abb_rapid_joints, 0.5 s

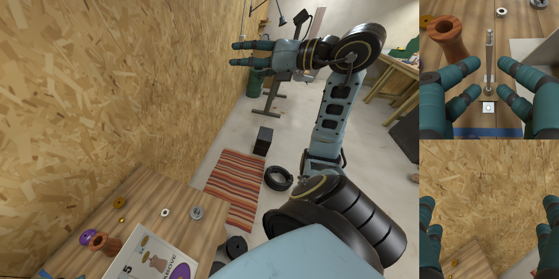R joints 18 54 50 131 -103 92 -55, 413 -402 554, 95 16 -26, 4 -91 -42, 112, tips 19 -66 131, 19 66 131, -19 66 131, -19 -66 131. L joints 68 104 -119 133 152 -15 -18, 311 223 122, 43 -70 -57, -85 -52 0, 17, tips 19 16 131, 19 -17 131, -19 -17 131, -19 17 131. Torso joints 819. Base. Camera 118 -49 664, 59 -43 -68, -59 -81 0
T_ROB_R: MoveAbsJ [18.2,53.9,50.1,131.3,-102.8,92.2,-55.1], vmax, fine, tool0;
T_ROB_R: g_MoveTo 111.7;
T_ROB_R: Set_thumb [18.6,-65.9,131.2];
T_ROB_R: Set_index [18.6,65.7,131.2];
T_ROB_R: Set_middle [-18.6,65.7,131.2];
T_ROB_R: Set_ring [-18.6,-65.7,131.2];
T_ROB_L: MoveAbsJ [68.1,103.6,-118.6,132.8,151.6,-15.0,-17.8], vmax, fine, tool0;
T_ROB_L: g_MoveTo 17.0;
T_ROB_L: Set_thumb [18.6,16.4,131.1];
T_ROB_L: Set_index [18.6,-16.9,130.9];
T_ROB_L: Set_middle [-18.6,-16.9,130.9];
T_ROB_L: Set_ring [-18.6,16.8,130.9];
Set_torso [818.7];
Set_base [0.0,0.0,0.0];

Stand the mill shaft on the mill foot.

T_ROB_R: MoveAbsJ [18.2,53.9,50.1,131.4,-102.8,92.2,-55.1], vmax, fine, tool0;
T_ROB_L: MoveAbsJ [69.5,97.1,-120.8,131.6,153.6,-9.9,-18.6], vmax, fine, tool0;
T_ROB_L: g_MoveTo 16.2;
T_ROB_L: Set_thumb [18.6,16.6,131.1];
T_ROB_L: Set_index [18.6,-15.9,130.9];
T_ROB_L: Set_middle [-18.6,-15.9,130.9];
T_ROB_L: Set_ring [-18.6,15.8,130.9];
Set_base [0.1,0.0,0.0];
